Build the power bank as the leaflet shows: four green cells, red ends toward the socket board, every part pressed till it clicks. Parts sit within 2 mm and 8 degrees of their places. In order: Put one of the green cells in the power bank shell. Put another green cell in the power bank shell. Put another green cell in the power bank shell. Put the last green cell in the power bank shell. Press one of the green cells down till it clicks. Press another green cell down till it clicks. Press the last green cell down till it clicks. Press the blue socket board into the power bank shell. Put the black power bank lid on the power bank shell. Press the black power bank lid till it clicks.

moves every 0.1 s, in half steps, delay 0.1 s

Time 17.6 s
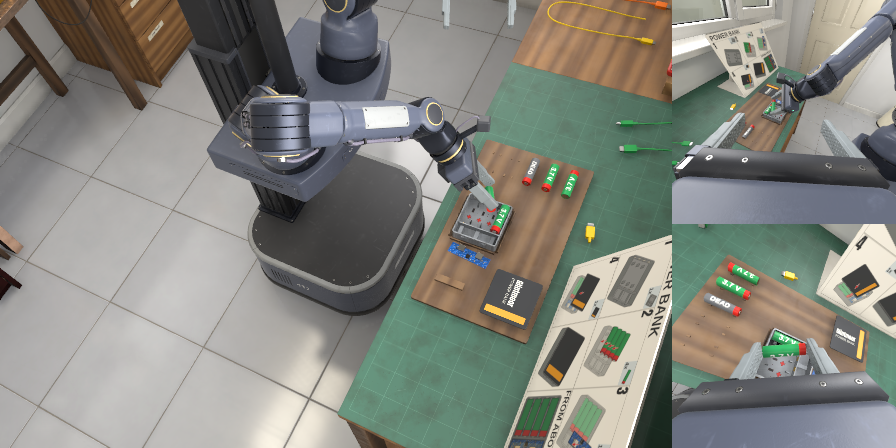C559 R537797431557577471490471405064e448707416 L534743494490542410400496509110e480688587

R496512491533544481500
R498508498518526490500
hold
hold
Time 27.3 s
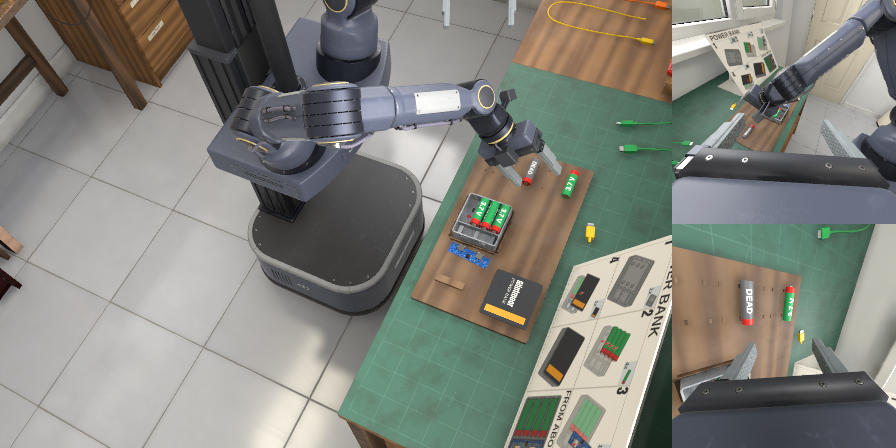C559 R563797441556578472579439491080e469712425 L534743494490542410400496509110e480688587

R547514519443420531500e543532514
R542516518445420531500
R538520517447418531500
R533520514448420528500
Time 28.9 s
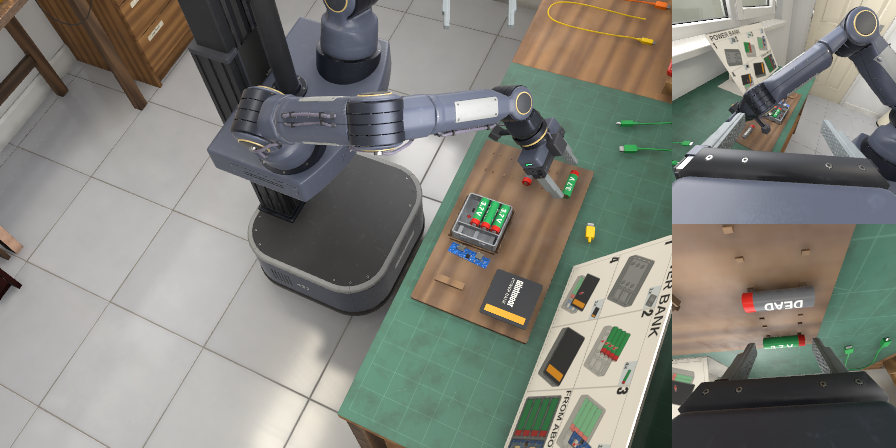C559 R578810446553581473546500589080e485726430 L535743494490542410400496509110e480688587

R498514500
R498508500500500500460
R498502500500500500460
R498502500500500500460
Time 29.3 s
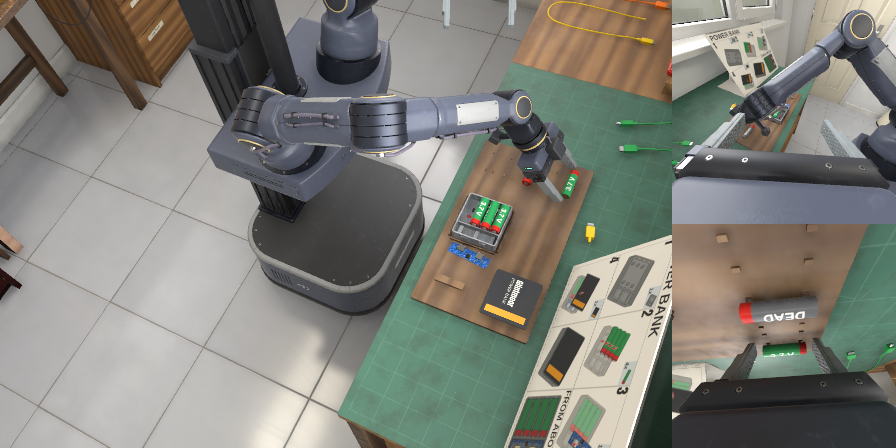C559 R578813446553581473546500589080e486728430 L535743494490542410400496509110e479688587

hold
R498500500500500500460
R498498500500500500460
R498498500500500500490
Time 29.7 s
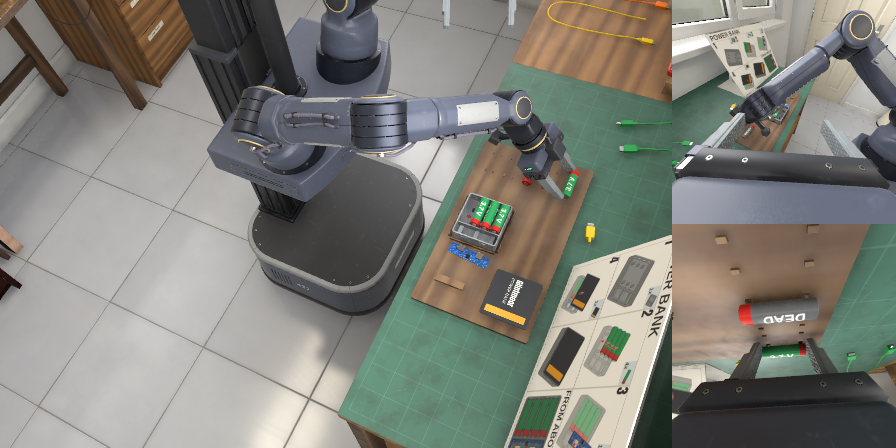C559 R578813446552581473546500589064e486728430 L535743494490542410400496509110e479688587

R498498500500500500490
R498498500500500500490
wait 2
R494476499
R485454497504506497500
R468440492520532488500
R451444487541562478500
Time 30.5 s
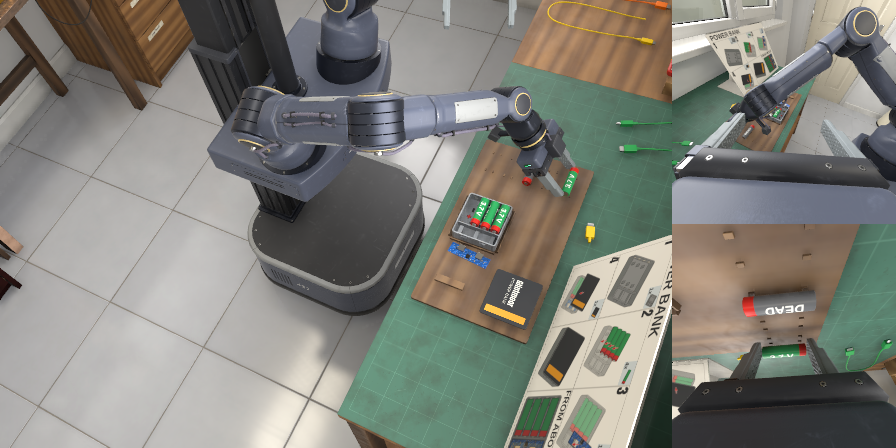C559 R576807446553581473549497587064e482723429 L535743494490542410400496509110e479688587

R440454485552578472500
R435464482553582471500
R435476482553582471500
R433480482555584471500e448470482
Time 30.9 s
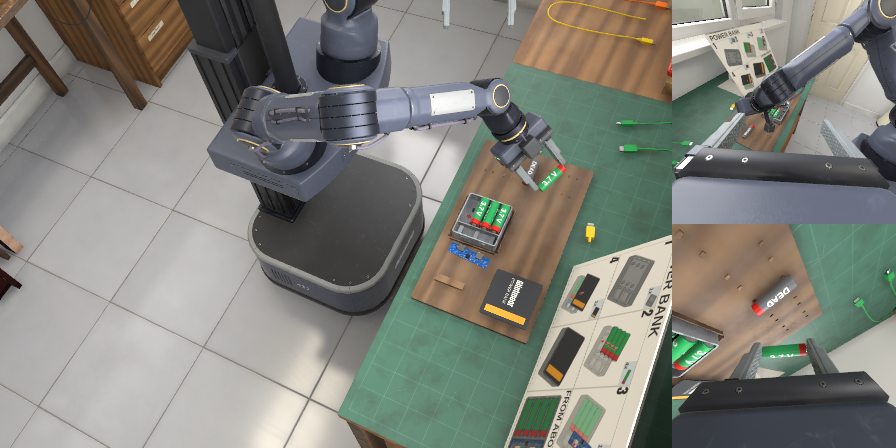C559 R565799443554580473579464550064e473715426 L534743494490542410400496509110e480688587

R434486484555580471500
R436490484553580471500
R436494484553580471500
R438498486555580471500
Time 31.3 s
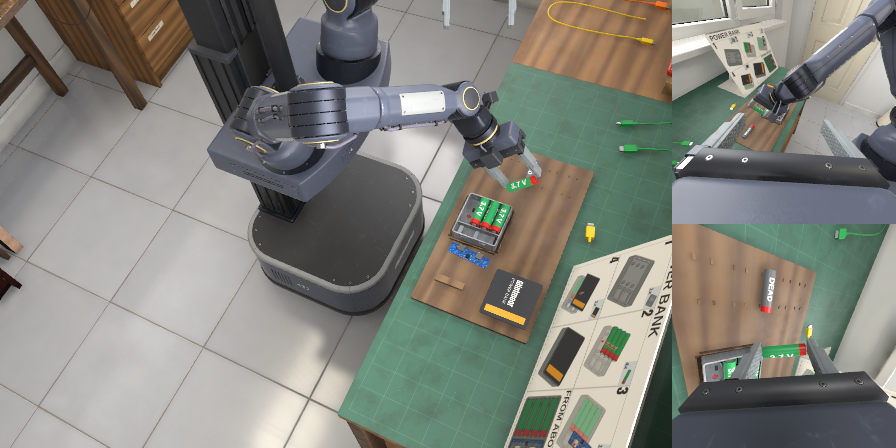C559 R552796440555579472577440480064e462708423 L534743494490542410400496509110e480688587

R438500484555580471500
R440502485555580471500
R444506486555578471500e461492487
R447510488555578471500e464496485
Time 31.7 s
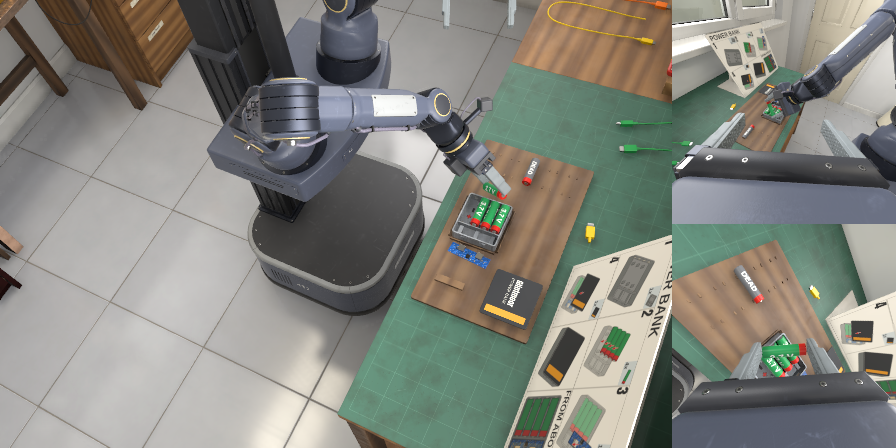C559 R539796437555578472534448422064e451704422 L534743494490542410400496509110e480688587

R453512489555578471500e471500485
R459514490553578471500e479504484
R472516493546566475500
R485514497533546481500
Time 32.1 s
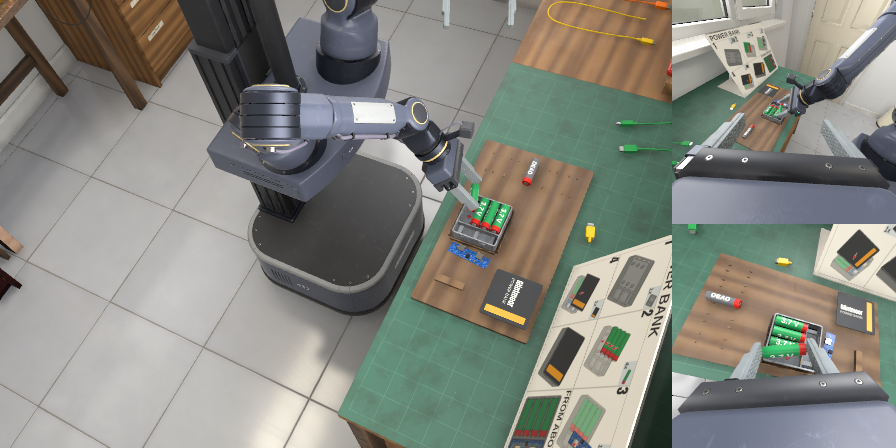C559 R528799434556578471469487406064e445704418 L534743494490542410400496509110e480688587

R494508499517524491500
R496502501506508497500
hold
R498498500
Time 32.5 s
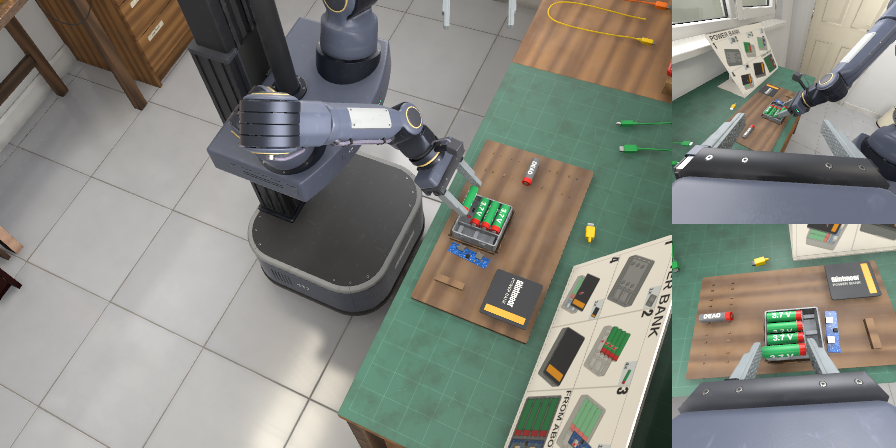C559 R527801434557577471454500411064e445705417 L534743494490542410400496509110e480688587

R500500500
R501510496
R503520493500502500500
R503524493
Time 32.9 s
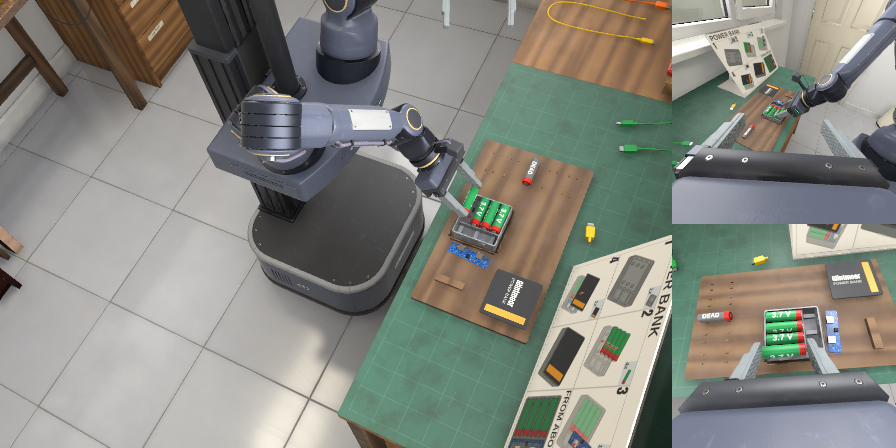C559 R527803433557577471455500411064e445706416 L534743494490542410400496509110e480688587

R502520498
R498516500
R498510500500500500510
R498504500500500500508
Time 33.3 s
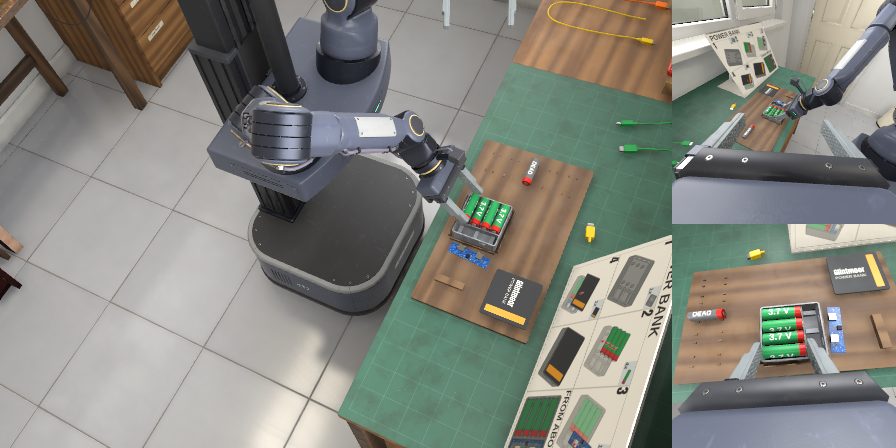C559 R528807432556577471454500411064e449709414 L534743494490542410400496509110e480688587

hold
hold
hold
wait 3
R500480500498496502500
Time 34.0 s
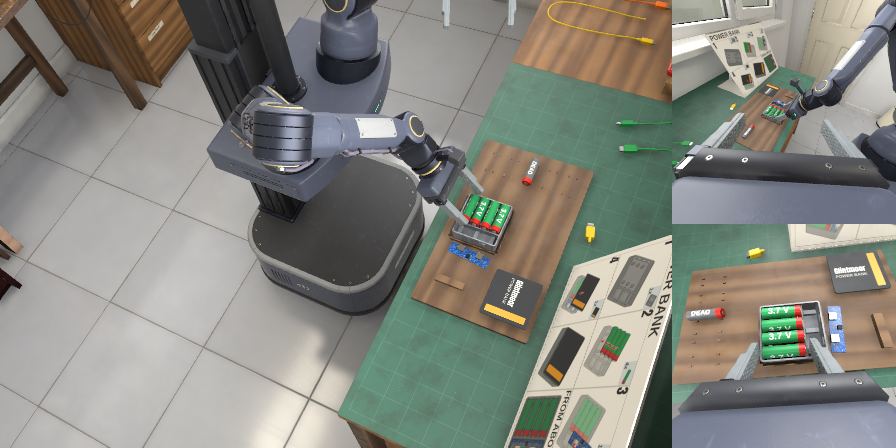C559 R528807432556577471454500411072e449709414 L534743494490542410400496509110e480688587

R502464500495490507500
R502460500490476520500
R504468497484460534462e483480518
R508476498483448538500e493496503
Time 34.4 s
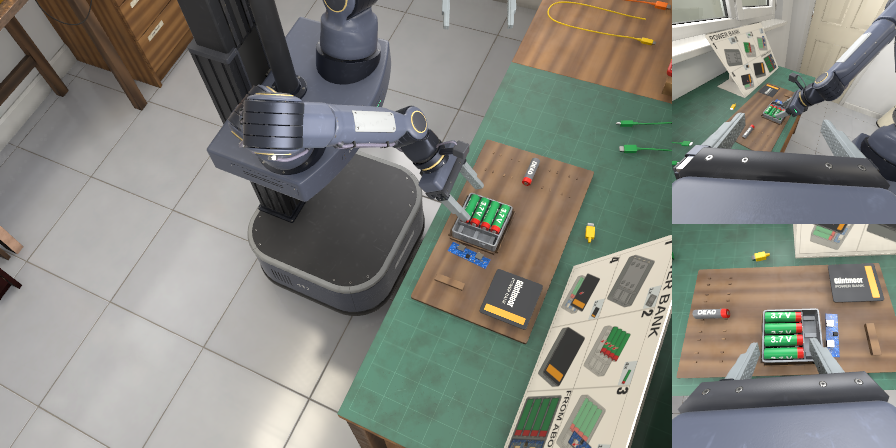C559 R528801432552581473465491407072e445704418 L534743494490542410400496509110e480688587

R506486497483444540500e504510489
R504496497485442540500
R504500497489440537500
R506504497491438536500
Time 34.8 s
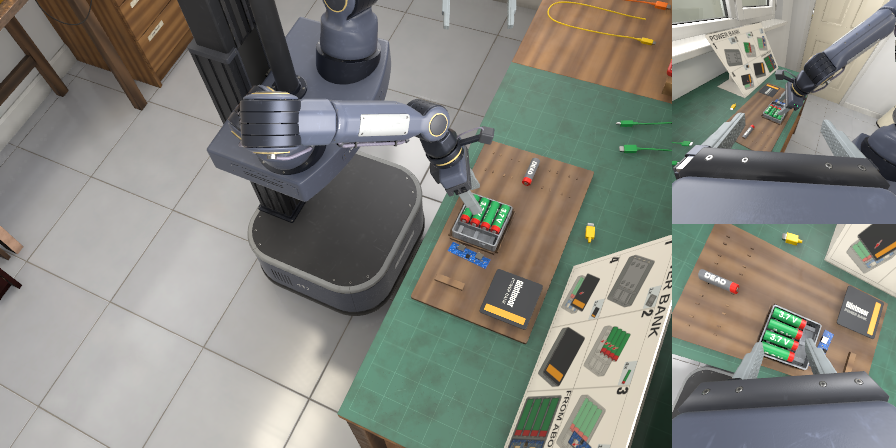C559 R530799431538590480503477403052e446706416 L534743494490542410400496509110e480688587

R506506497494438534500
R506510499496436533500
R504514497500436531500
R502518500502434530500
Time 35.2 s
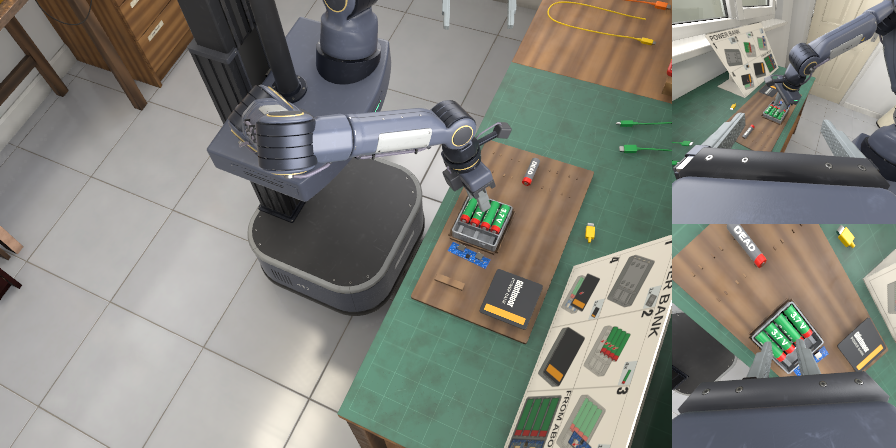C559 R531800431521597489550480416034e451713411 L534743494490542410400496509110e480688587

R500518500505436527500
R500518500506446521500
R498516500505462515500
R498518500502478508500
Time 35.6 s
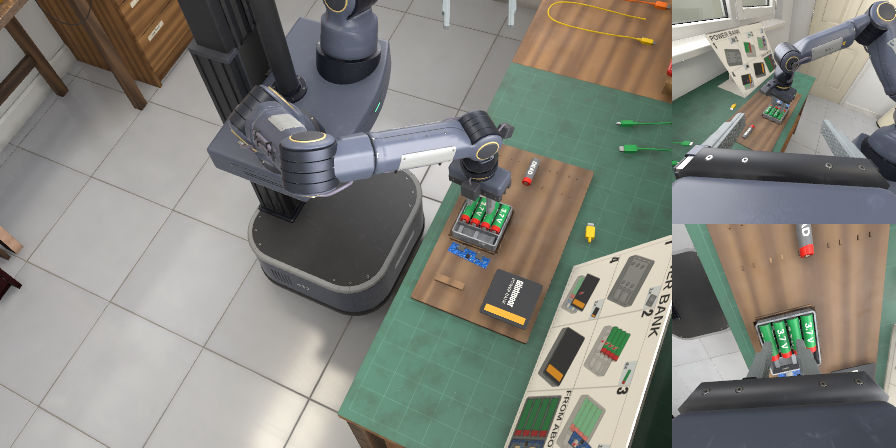C559 R532805430503600499586497449034e460724407 L534743494490542410400496509110e480688587

R498520500
R498524500
R498524500
R498526502
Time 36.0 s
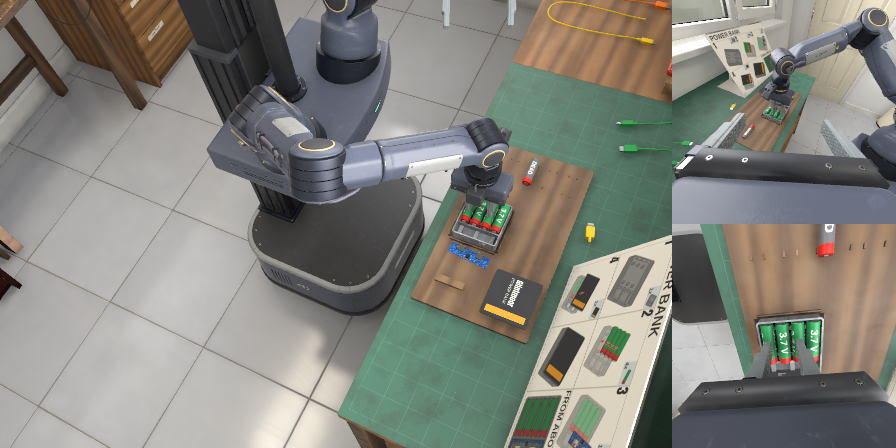C559 R532808430501600499589499455034e461726406 L534743494490542410400497509110e480688587

R498532502
R498528502
R498532500
hold
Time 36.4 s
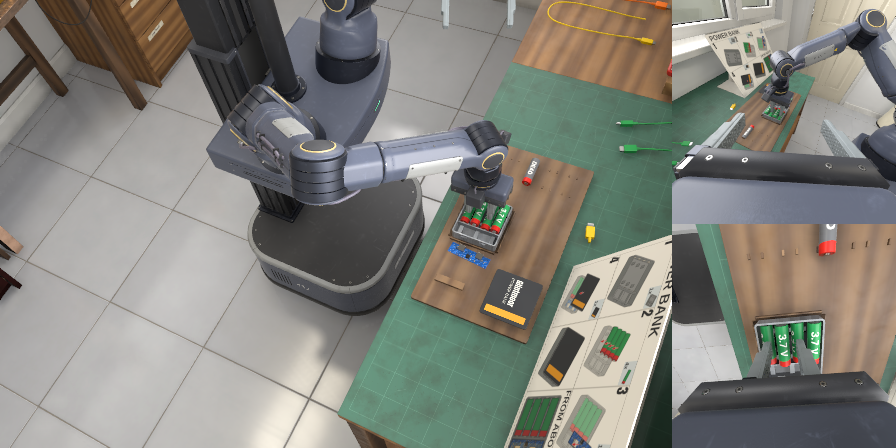C559 R532810430501600500589499454034e461727406 L534743494490542410400497509110e480688587

R496532501
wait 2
R496508501
R498486500
R506474499
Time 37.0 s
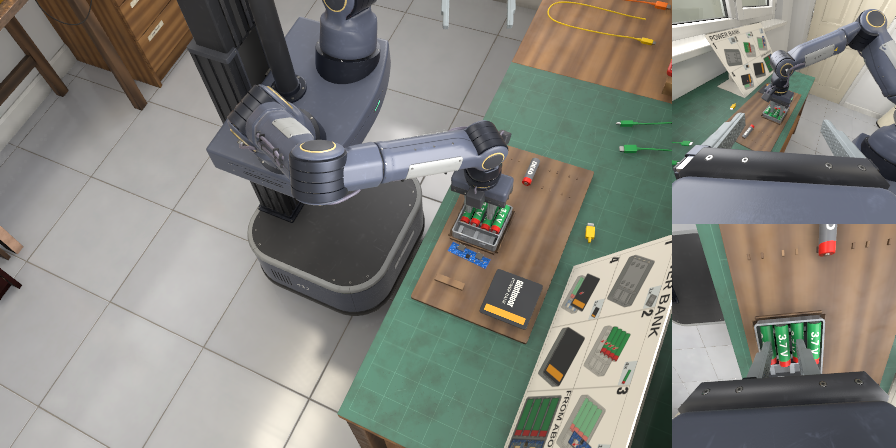C559 R532810430501600500589499455034e461727406 L534743494491542410400496509110e480688587

R513470495500500500500
R520482490
R524498489
R515510493
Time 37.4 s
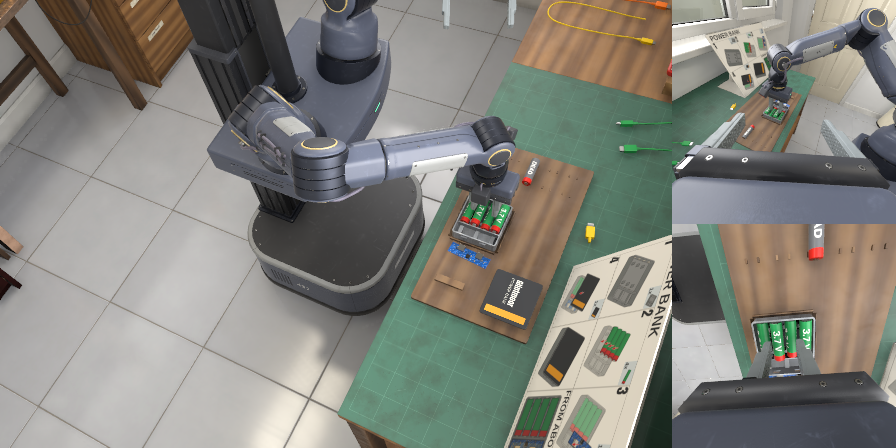C559 R535805429500600500589500454034e463727407 L534743494490542410400496509110e480688587

R504518499
R498520500
R498524500
R498528500
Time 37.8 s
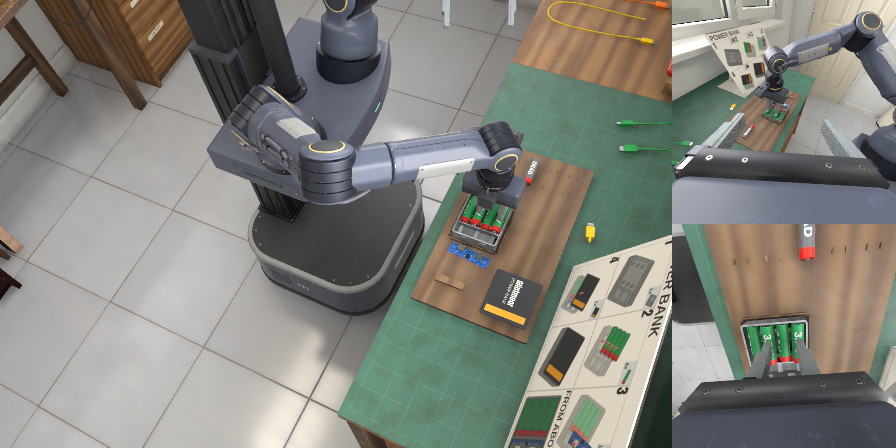C559 R537808428500600500589500454034e464728407 L534743494490542410400496509110e480688587

R496534501
R496530501
R496532501
R496534501
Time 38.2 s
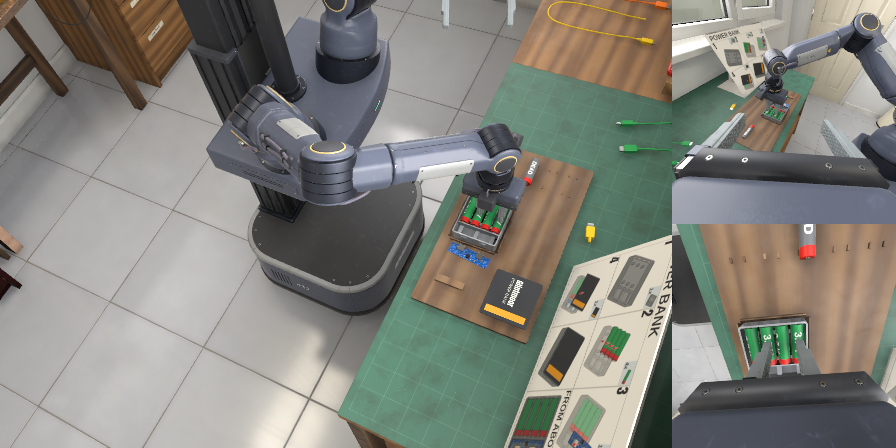C559 R537810428500600500589500454034e465729407 L534743495490542410400497509110e480688587

hold
hold
R496508499500500500532
R494484499
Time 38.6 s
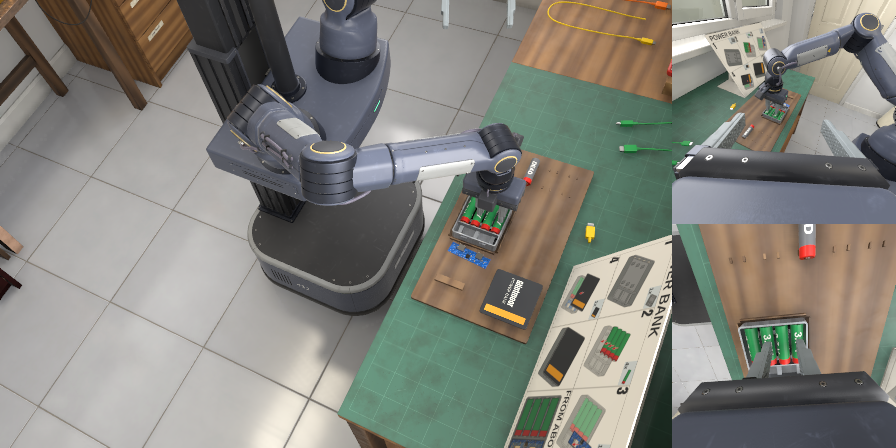C559 R537810428500600500589500454034e465729407 L534743495490542410400497509110e480688587

R490470492500502500500
R484462481
R472472459500506500500e464490485
R460484443500508500500
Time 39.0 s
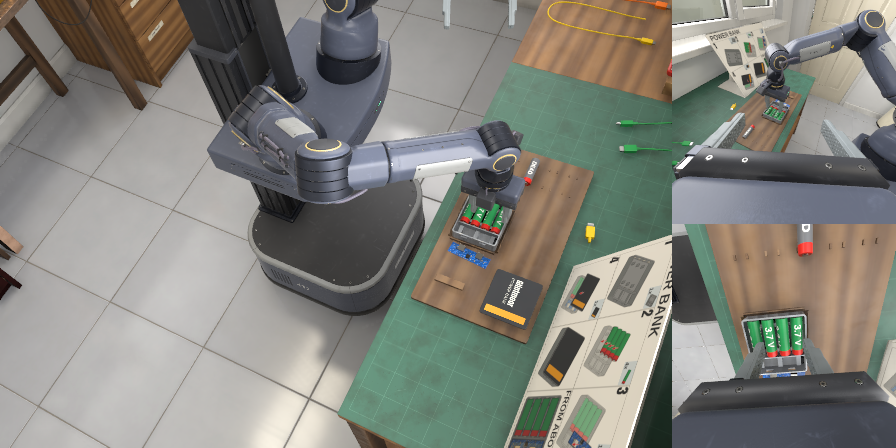C559 R535804425500600500589500454066e460726406 L535743494490542410400496509110e480688587

R456496433500508500500
R459504437500508500500
R468512449500508500500
R475518466500506500500
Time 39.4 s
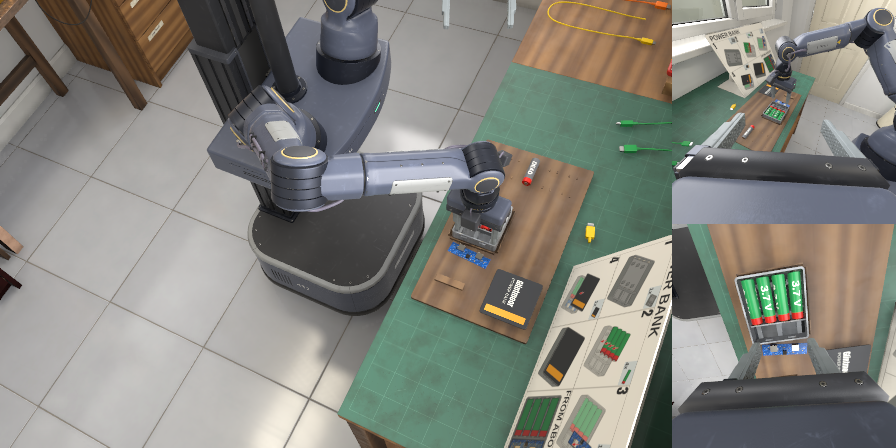C559 R526804412500600500585500448066e451725402 L534743494490542410400496509110e480688587

R486512482500504500500
hold
hold
hold
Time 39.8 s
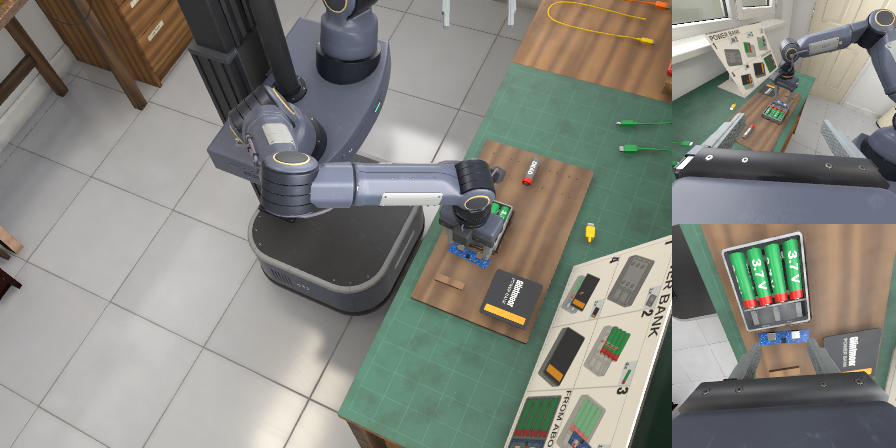C559 R524806408500600500584500446066e449726401 L534743494490542410400496509110e480688587

R498510502
R498520502
R498524500
R498520500
R498520500
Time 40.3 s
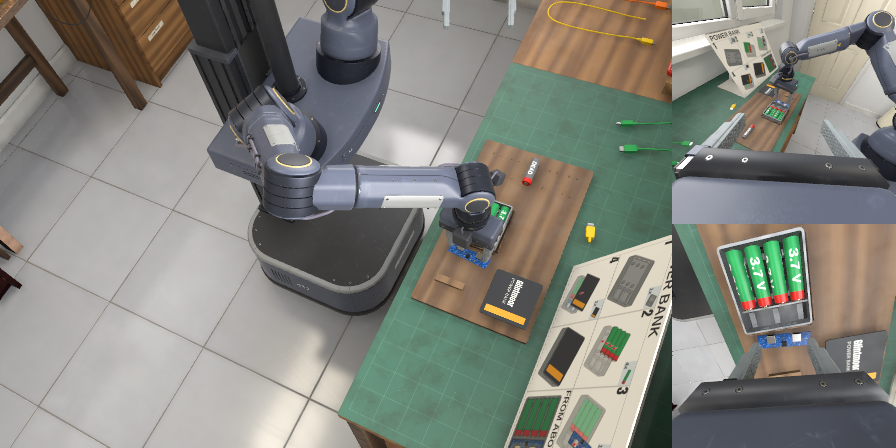C559 R524810408500600500584500446066e450727400 L534743494490542410400496509110e480688587

R498518500
R498514500
R498508502500500500460
R498504502500500500460
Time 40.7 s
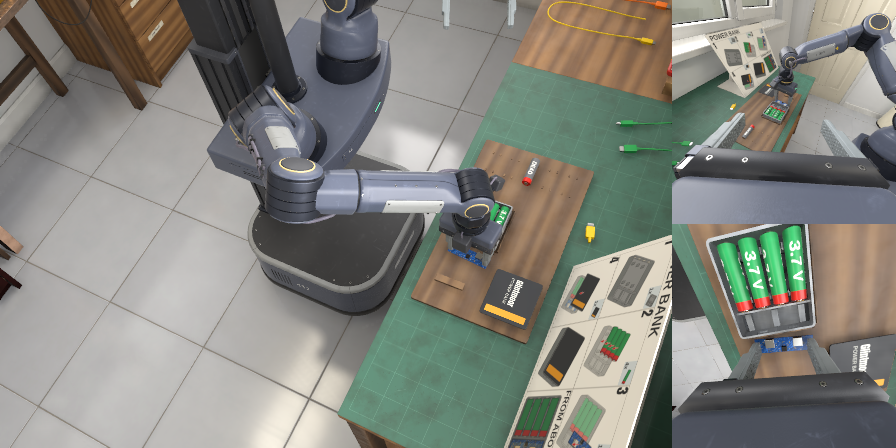C559 R524814408500600500584500446066e451729400 L534743494490542410400496509110e480688587

R500502502500500498460
R500500500500500498460
R498500500500500500490
R498500500500500500490
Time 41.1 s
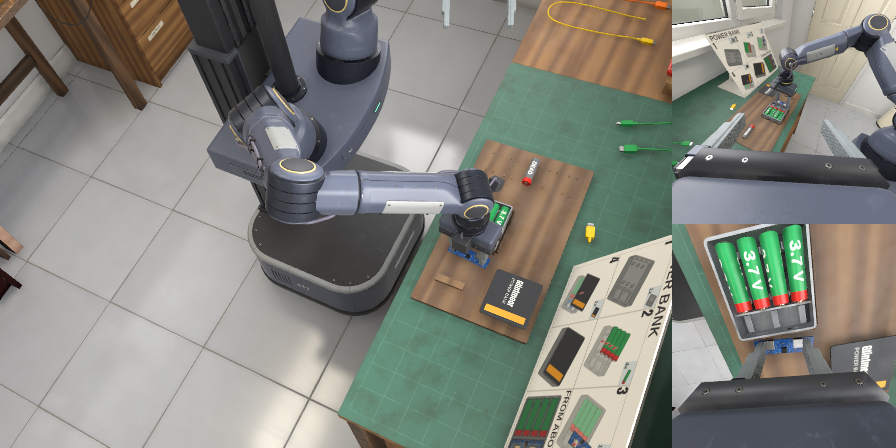C559 R524814408500600500584500446052e451729400 L534743494490542410400496509110e480688587

R498500500500498500490
hold
hold
hold
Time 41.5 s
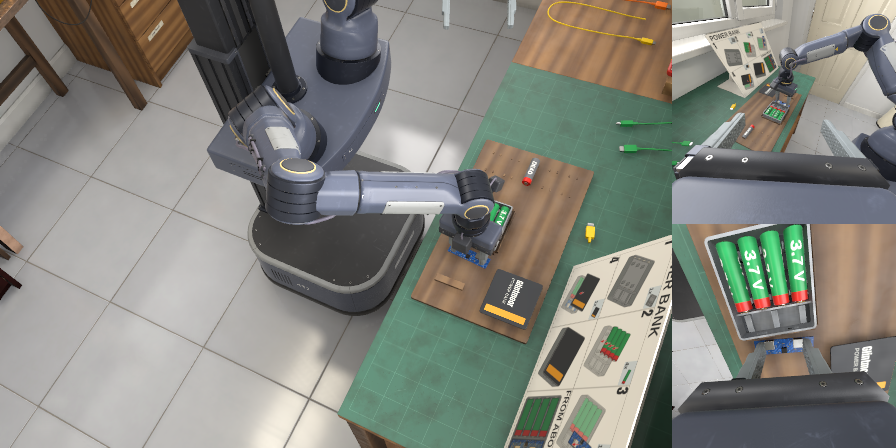C559 R524814408500600500584500446052e451729400 L534743494490542410400496509110e480688587

hold
R498478502500502500500
R501458504500510500500
R504446509500542500500
R504448511500576500500
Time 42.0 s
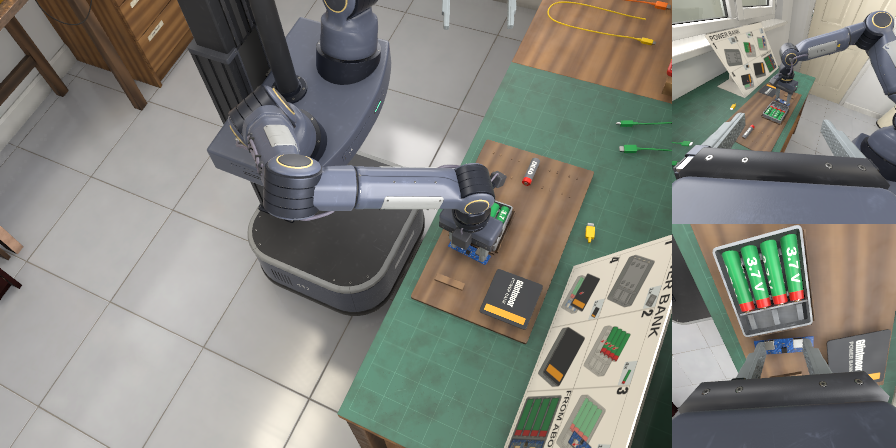C559 R524809409500600500581500441052e450727401 L534743494490542410400496509110e480688587

R505456515500594500500
R503470516500596500500
R505478515500596500500
R505482515500598500500
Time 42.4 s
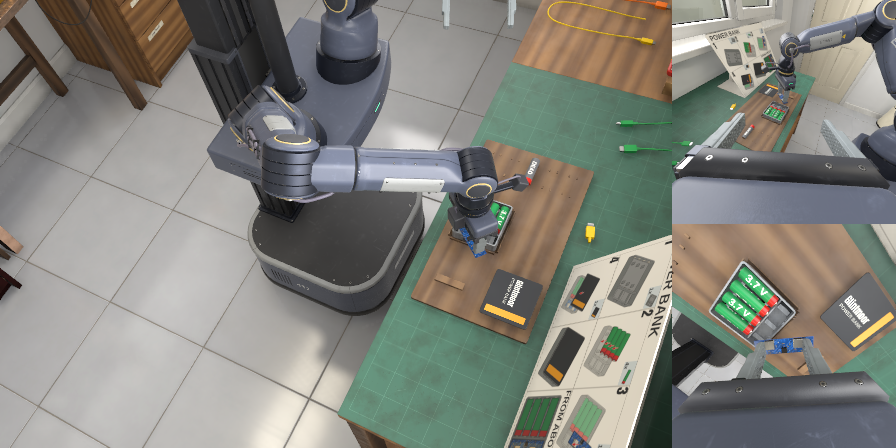C559 R525801412500600500527500404052e451720406 L534743494490542410400496509110e480688587

R505488515500598500500
R505492515500600500500
R505494515500598500500
R505496515500598500500
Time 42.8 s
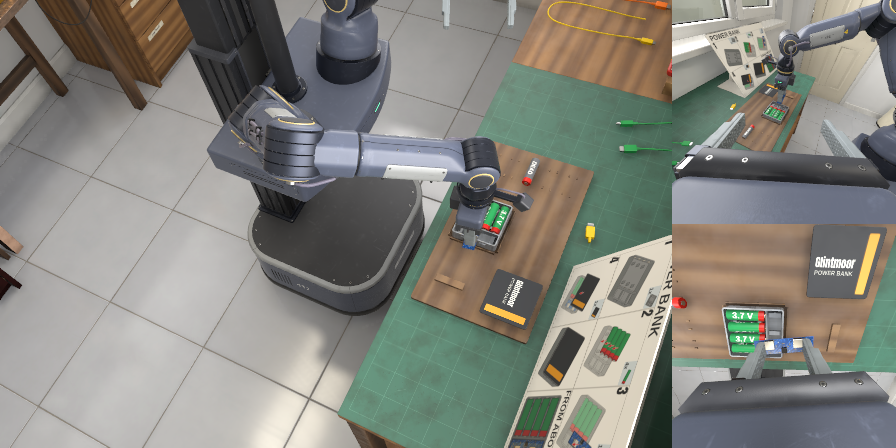C559 R527799415500600500458500409052e452715410 L534743494490542410400496509110e480688587

R505500515500600500500
R503504514498600500500
R503506514500598500500
R505508513500598500500
